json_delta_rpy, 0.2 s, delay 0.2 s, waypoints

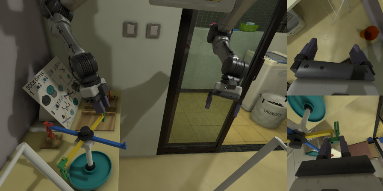R 294 -263 256, 3 33 -94, -100 8 0, 27. L 196 198 274, 48 -12 -87, -42 -90 -11, 94. Base. Camera 777 -31 645, -84 -13 -53, -20 98 8

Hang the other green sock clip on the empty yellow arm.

{"right": {"position": {"x": 0.3, "y": 0.1, "z": -7.3}, "rotation": {"roll": 0.0, "pitch": -0.1, "yaw": -0.5}, "grip": 0.19}, "left": {"position": {"x": -0.4, "y": -0.2, "z": -0.1}}, "base": {"forward": 0.0, "left": -0.1, "turn_left": 0.0}}
